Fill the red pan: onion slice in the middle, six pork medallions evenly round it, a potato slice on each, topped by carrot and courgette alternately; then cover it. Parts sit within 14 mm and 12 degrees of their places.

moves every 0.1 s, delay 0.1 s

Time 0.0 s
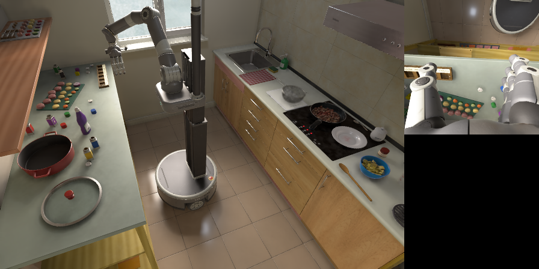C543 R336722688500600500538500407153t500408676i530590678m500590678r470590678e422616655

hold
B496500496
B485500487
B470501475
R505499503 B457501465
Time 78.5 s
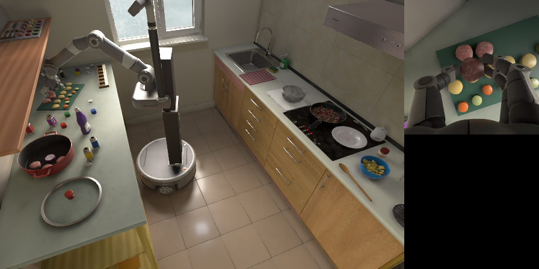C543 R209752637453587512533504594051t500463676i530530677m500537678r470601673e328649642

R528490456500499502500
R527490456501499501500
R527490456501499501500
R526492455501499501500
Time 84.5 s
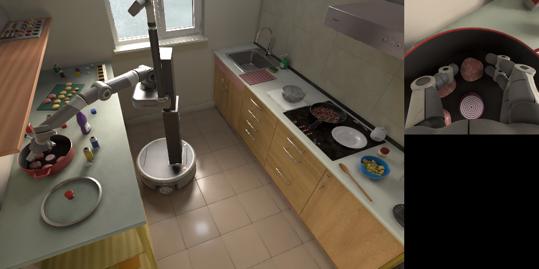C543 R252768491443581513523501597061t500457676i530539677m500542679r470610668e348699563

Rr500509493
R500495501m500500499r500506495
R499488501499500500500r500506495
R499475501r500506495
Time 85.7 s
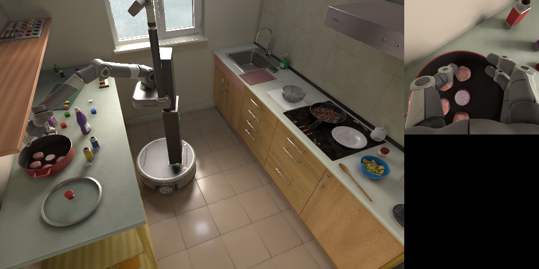C543 R252746503442581504521510597062t500456676i530541678m500542678r470626656e352667573

R494494553496499498500t500498500
R493495554496498497500e498464540
R492496554497498497500e496470539
R491497554497499498500e497475537
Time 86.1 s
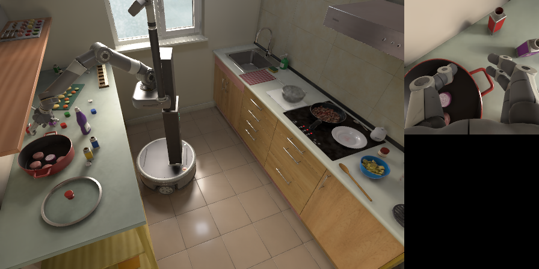C543 R249744526443582497518516597065t500455676i530543678m500543678r470625657e353649589

R491497553499497498500
R490497553502492498500
R487498552504489499500
R485500552504489499500
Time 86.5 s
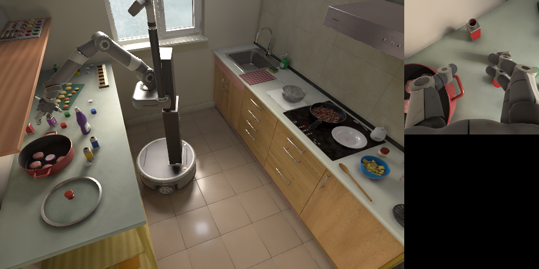C543 R244742552445583492508515599066t500455676i530543678m500543678r470625657e352637609

R484501551504489499500
R482502551504489499500
R480503550503489499500
R478506550503488499500
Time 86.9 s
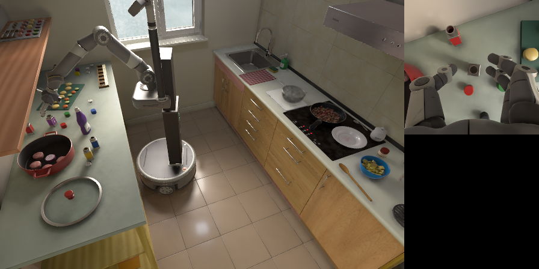C543 R238743572448584488493509599066t500455676i530543678m500543678r470625657e349635620

R476507549503488500500e480507542
R474507547503489500500e479510542
R473508546503489500500
R472510545503488500500
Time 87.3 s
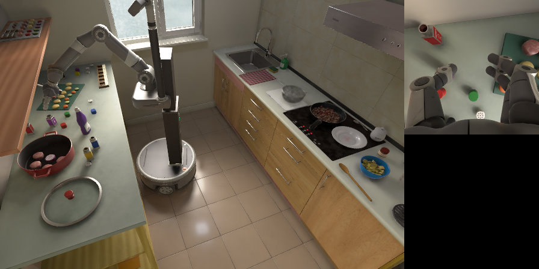C543 R227746593451585484476504597066t500455676i530543678m500543678r470625657e341638638

R471511545503488500500
R470511544503488500500
R470510543504488499500
R470510543504488498500
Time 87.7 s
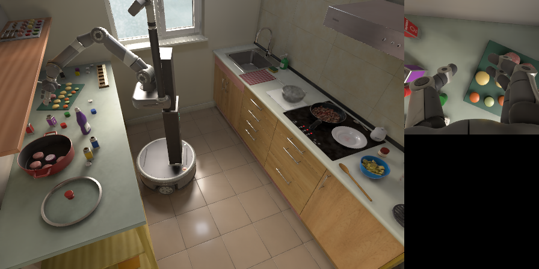C543 R213751615455587479456499590066t500455676i530543678m500543678r470625657e329651658

R471509540504489497500
R472509536504490495500
R474507531504491493500
R480506523504492493500
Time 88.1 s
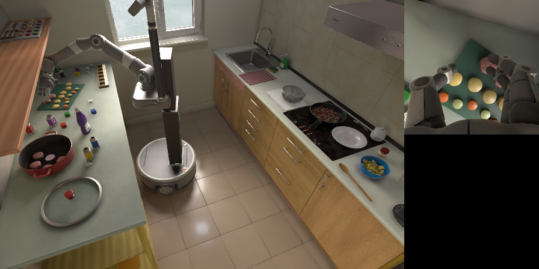C543 R201755631466591478442499582066t500455676i530543678m500543678r470625657e318668664

R485505517504494494500
R487504514503496495500
R488505512503496495500
R491508510502496496500
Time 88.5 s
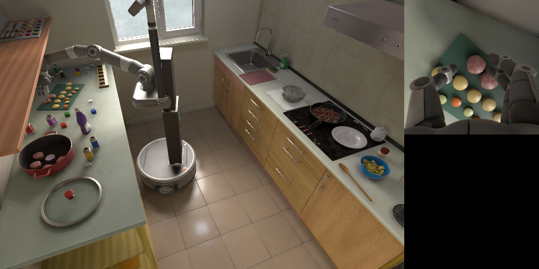C543 R195757638475595479436500577066t500455676i530543678m500543678r470625657e311680660

R495511505502497498500
R498513502502497500500
R499511500501497501500
hold
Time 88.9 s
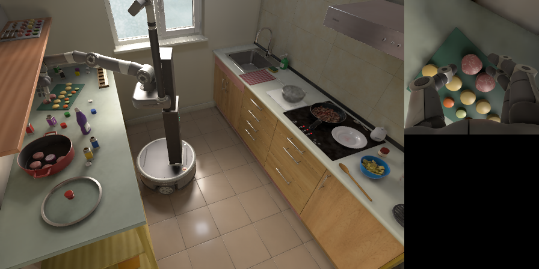C543 R194763640479596480432500573066t500455676i530543678m500543678r470625657e307692655

hold
hold
hold
R499503499500501500500
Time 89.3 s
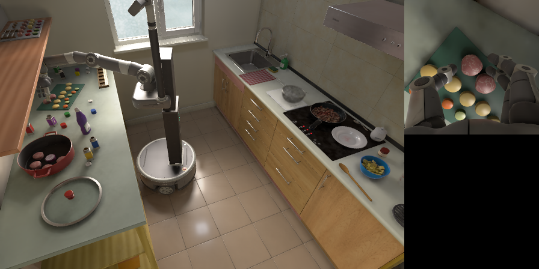C543 R193763639479596480432500573066t500455676i530543678m500543678r470625657e307692655

R499507498500502500500
R499511498500502500500
R499513500
R500511500500501500500
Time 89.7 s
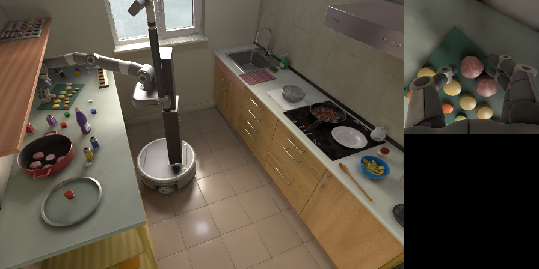C543 R193767639478596481433500574066t500455676i530543678m500543678r470625657e307693655

R500508500
hold
hold
hold
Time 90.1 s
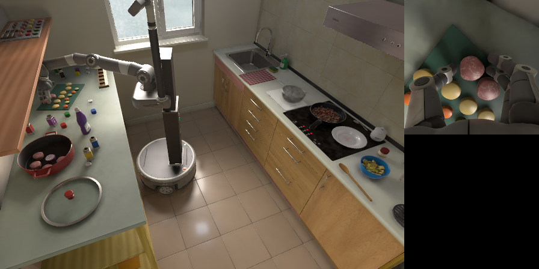C543 R193770639478596481434500575066t500455676i530543678m500543678r470625657e306694655

Rt500508500i500491500m500492500
Rt500501500i500499500m500499500
Rt500505499i500497499m500497500r500497502
Rt500505500i500494500m500495500r500499500
Ri500495500m500495500r500501499
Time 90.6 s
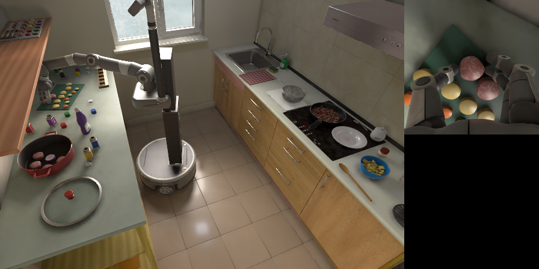C543 R193770639478596481434500575058t500459676i530539678m500540678r470623659e306694655

Rt500504500i500495500m500495500
Rt500501500i500499500m500499500
Rt500503499i500498499m500497499r500496503
Rt500504499i500498499m500496499r500493506
Rt500505499i500497499m500495499r500493506
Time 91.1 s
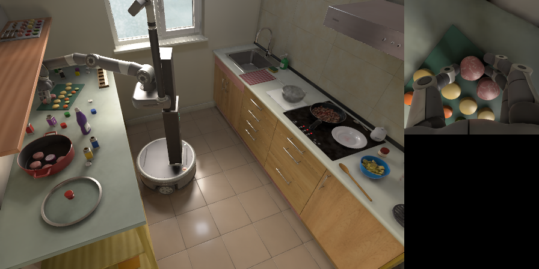C543 R193770639478596481434500575053t500462676i530533677m500538678r470621659e306694655

Rr500492506
Rr500492506
R500499500r500492506
R500497500i500499500r500492505
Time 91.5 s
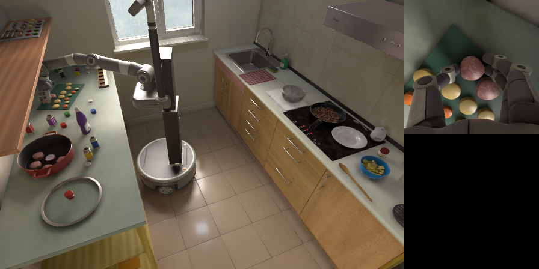C543 R193770639478596481434500575052t500462676i530532677m500538678r470613666e306694655

R500492500500498501500r500492505
R500486500501494502500
R501478501501488505500m500494499r500494504
R501469501500482510500e512470524
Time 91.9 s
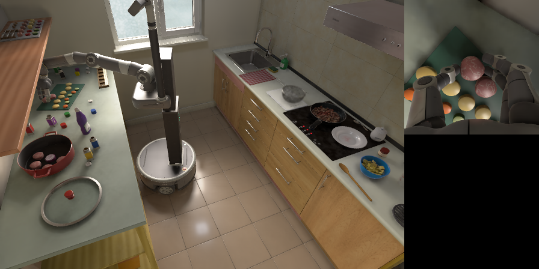C543 R193765639477595480429498570052t500462676i530531677m500538678r470605671e307692656

R502466503497482514500
R503471503494485516500
R504477501493487517500r500501499
R512481498495487517500
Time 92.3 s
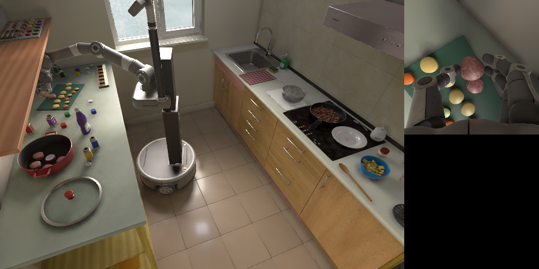C543 R193752639464588469416483551052t500462676i530531677m500537678r470601674e314678669

R520482497498487517500
R528481495502485517500r500498500
R536481493508482517500
R542482491512480516500
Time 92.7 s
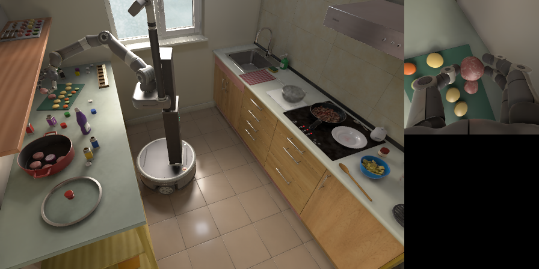C543 R203744637450577460414460531052t500462676i530531677m500537678r470601673e328666686

R545484490515480514500e537470516
R545486490517480513500
R545488489518480512500
R545492487518480511500
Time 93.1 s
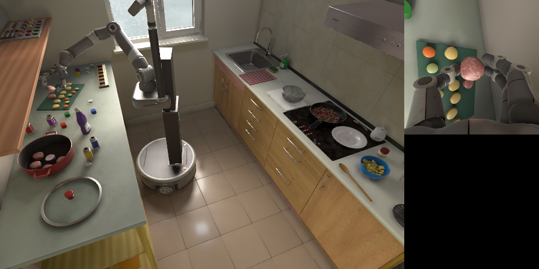C543 R222736633445574462422438492052t500462676i530531677m500537678r470600673e345652693

R545497484518480510500
R542504481518479510500
R539512477518479510500
R533521473517479510500
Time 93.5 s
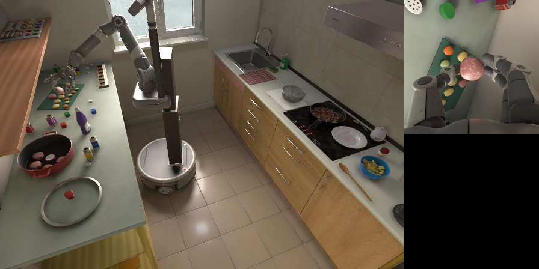C543 R242736625443574466443434452052t500462676i530531677m500537678r470600673e358639689

R524529470516478509500
R515529471514479508500
R509521472511483507500
R507513473509486506500
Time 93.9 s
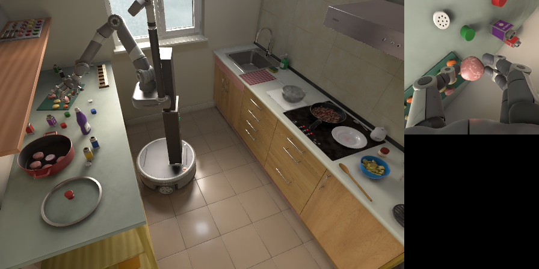C543 R251749611443574464475443422052t500462676i530531677m500537678r470600673e356633672

R506508472509486507500
R502499465511483509500
R498489457514480510500
R496483454516479511500
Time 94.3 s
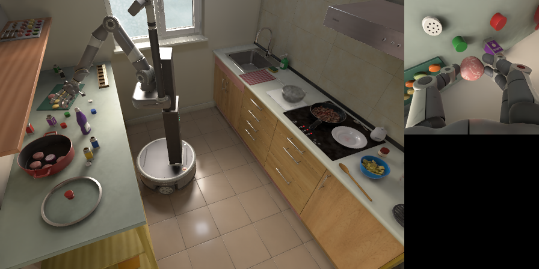C543 R252749595444573462504456410052t500462676i530531677m500537678r470600673e354630656

R496480455517479511500
R499482455518480511500
R501487456519482510500
R504491454520482510500e502499465
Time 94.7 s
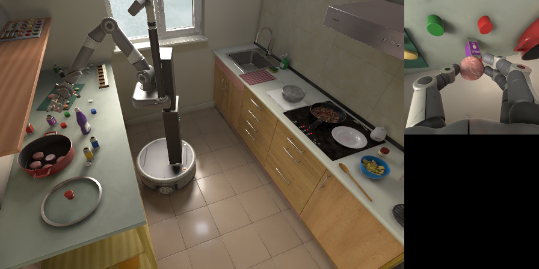C543 R251742578443574464534482408052t500462676i530531677m500537678r470600673e354629648

R505493455520482510500
R507494455521482509500
R507497456522483508500
R508499456522483508500
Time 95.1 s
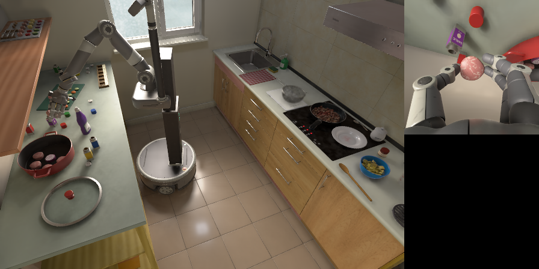C543 R254740558442576472559516421052t500462676i530531677m500537678r470600673e353630635

R509500456523483507500
R510501456523483506500
R510502457523483505500
R510502457524483504500
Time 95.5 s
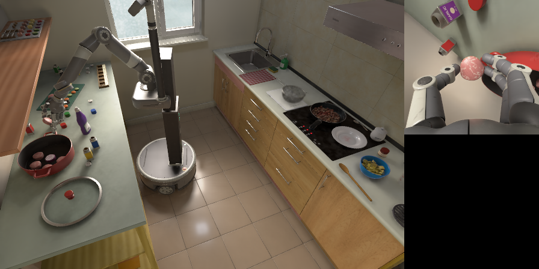C543 R258740536440579485575549455052t500462676i530531677m500537678r470600673e347637618

R510502458524483503500
R510502458524484502500
R508501461525485500500
R507501466525488498500
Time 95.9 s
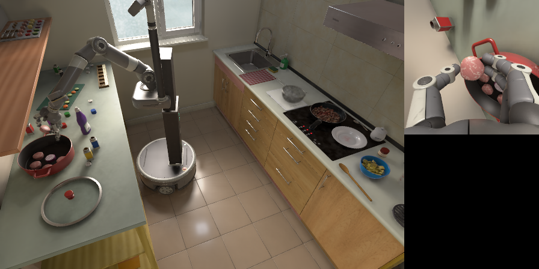C543 R262741520440580498580560491052t500462676i530531677m500537678r470600673e344645605

R506501471523491496500
R504501479520495495500
R501501490517500495500
R500500497514503496500
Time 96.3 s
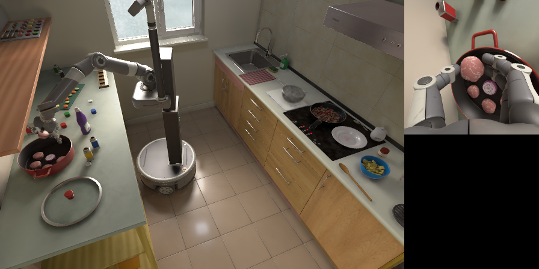C543 R264742510445582519584551519052t500462676i530531677m500537678r470600673e344661585

R499500498512504496500
R499500498511504496500
R500501499509503497500
R500500499505501499500
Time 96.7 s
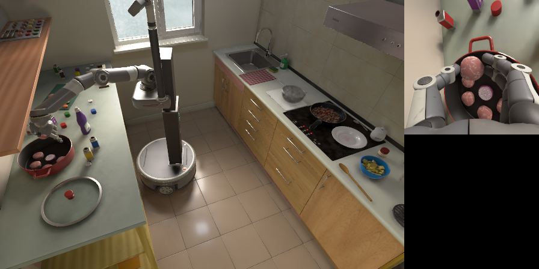C543 R264742509453580538588541523052t500462676i530531677m500537678r470600673e347684568

R500499501502500500500
hold
hold
hold
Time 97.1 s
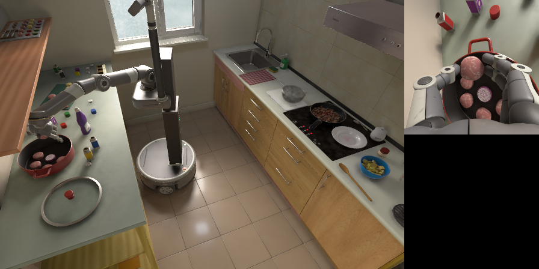C543 R264742509453579539588540524052t500462676i530531677m500537678r470600673e348686567

hold
hold
R500499501
hold
hold
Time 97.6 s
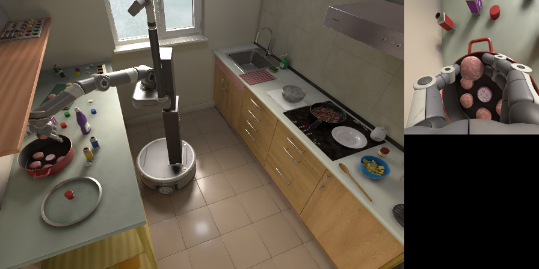C543 R264742509453579539588540524052t500462676i530531677m500537678r470600673e348686567

hold
R499503500498500498500
R499507501496500495500
R499512502493500491500
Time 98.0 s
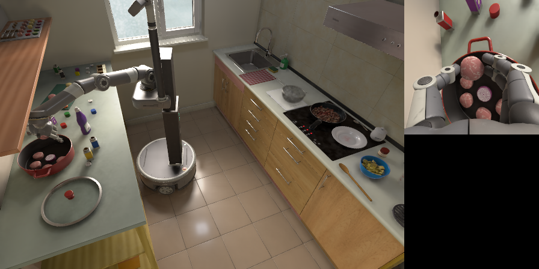C543 R264743509455581537589539523052t500462676i530531677m500537678r470600673e347686567

R499515501491500489500
R498517501490501488500
R499518501490501487500
R498518501490500486500
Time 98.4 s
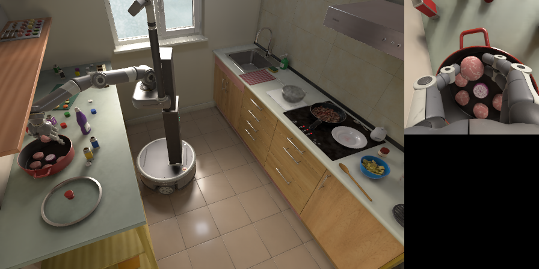C543 R264750509470592526595526518052t500462676i530531677m500537678r470600673e341685572

R498518502490500487500
R499521502492500489500
R499524501495500492500
R500525500497500496500
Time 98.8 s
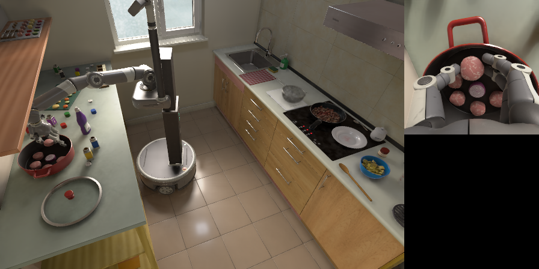C543 R264760510487598514598510516052t500462676i530531677m500537678r470600673e334688577

R500523500
R500516501
R500511500
hold
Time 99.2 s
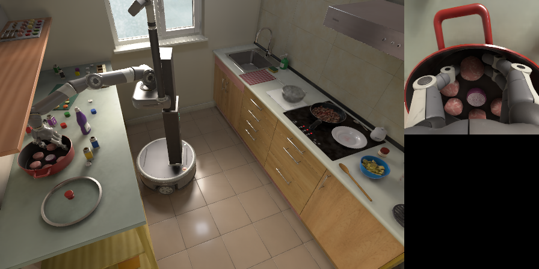C543 R264769510489599513598509515052t500462676i530531677m500537678r470600673e332692579

R500500500
hold
hold
hold
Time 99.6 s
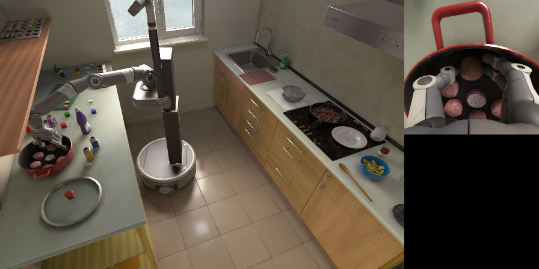C543 R264769510489599513598509515052t500462676i530531677m500537678r470600673e332692579

hold
R500500500t500502500m500497500
Rt500501500m500499500
Rt500498500i500502500m500502500
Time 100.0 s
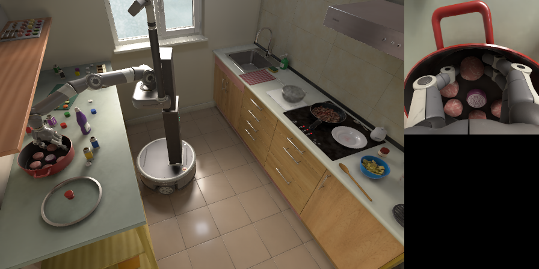C543 R264769510489599513598509515053t500462676i530531677m500538678r470600673e332692579

Rt500497500i500503500m500503500
Rt500496500i500505500m500504500
Rt500496500i500505500
Ri500503500m500501500
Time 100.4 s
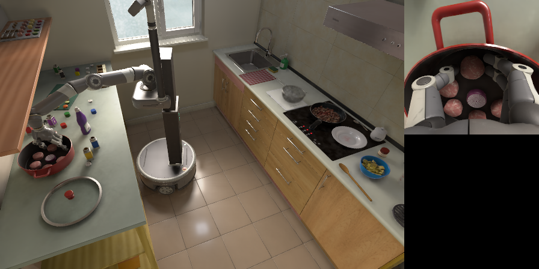C543 R264769510489599513598509515060t500459676i530535677m500541678r470600673e332692579

hold
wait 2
R500496500500503501500
R500489500499507502500
R500482500497510505500i500504500r500506497
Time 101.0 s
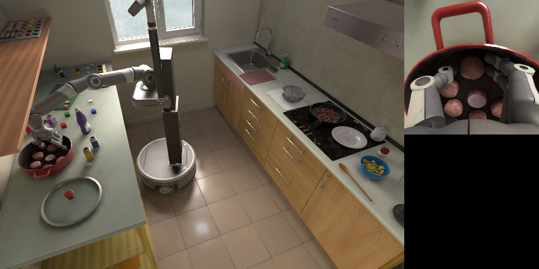C543 R264768510489599513599510512061t500457676i530536677m500542678r470600673e332691579

R501478501494513508500r500513493e497461521
R502475502492514511500t500499500i500504501r500515491e498454526
R501477503491512513500r500514491
R501482504490510514500i500502501r500512491
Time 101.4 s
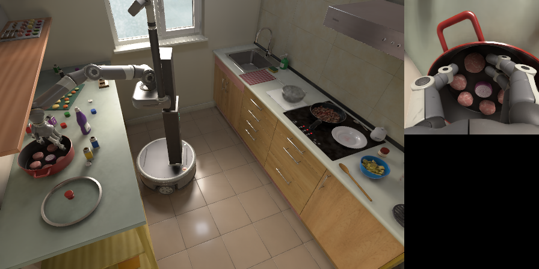C543 R264760510480598508598521494061t500457676i530540677m500542678r470611667e331677586

R501484505489509514500r500509493
R499480512487512513500e519455523
R495474521483517512500t500498500i500502500m500502500
R492472530481521510500
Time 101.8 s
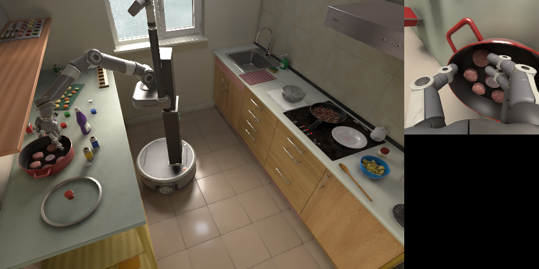C543 R263750513457590495586540469062t500457676i530542678m500542678r470624657e339652600

R489475536481523506500t500498500
R485482538482524502500
R483488541482524500500
R482493544482525498500
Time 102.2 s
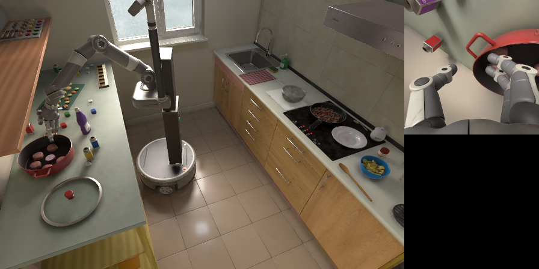C543 R257740529446584488565532431065t500455676i530543678m500543678r470624657e346640613

R481497545483525496500
R480500544483525496500
R480503544483525496500
R481504544484525495500
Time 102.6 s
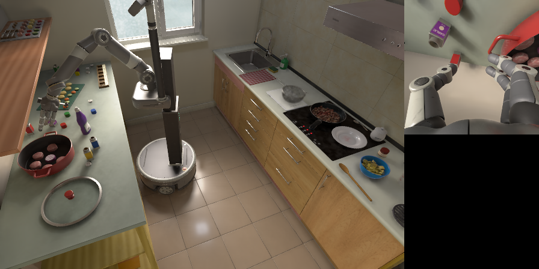C543 R250739546445583486538510408065t500455676i530543678m500543678r470624657e347636620

R480505545484525494500
R479506544484525494500
R480507544485525494500
R480507544485525495500
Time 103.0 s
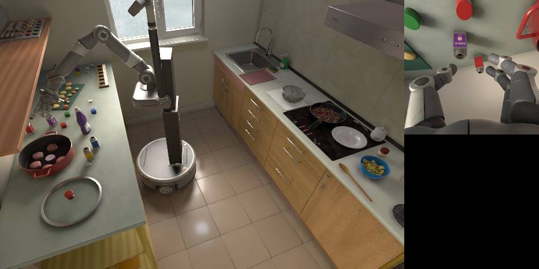C543 R241741566447584486500484401065t500455676i530543678m500543678r470624657e346635628

R479506543485525495500
R479507544485525494500
R479507544485525495500
R479507543485526495500
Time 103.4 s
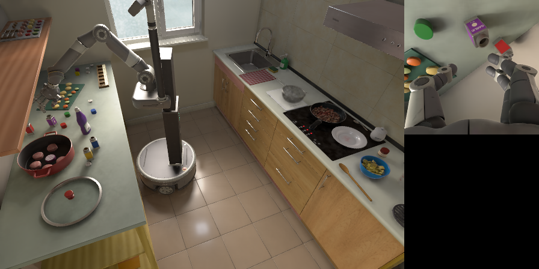C543 R231745588449585487456461419065t500455676i530543678m500543678r470624657e342637637

R479507543485526495500
R478506543486525495500
R478507543486525495500
R477507543486526495500r500500499
